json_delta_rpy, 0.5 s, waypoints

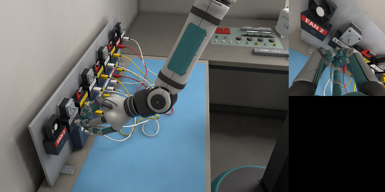R 815 73 149, 85 -28 -45, -43 -86 -28, 13, tips 0 -14 147, 13 -4 147, 8 11 147, -9 13 147, -15 -4 148. Camera 723 708 688, -10 -80 -59, -99 14 -1

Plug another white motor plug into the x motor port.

{"arm": {"position": {"x": 2.9, "y": 0.0, "z": 4.9}, "rotation": {"roll": -0.1, "pitch": -0.4, "yaw": 0.0}, "grip": 0.06, "thumb": {"thumb_x": 0.0, "thumb_y": -0.1, "thumb_z": 0.0}, "index": {"index_x": 0.3, "index_y": -0.1, "index_z": 0.2}, "middle": {"middle_x": 0.1, "middle_y": 0.4, "middle_z": 0.3}, "ring": {"ring_x": 3.0, "ring_y": -3.6, "ring_z": -1.9}, "little": {"little_x": 4.5, "little_y": -0.4, "little_z": -2.3}}}
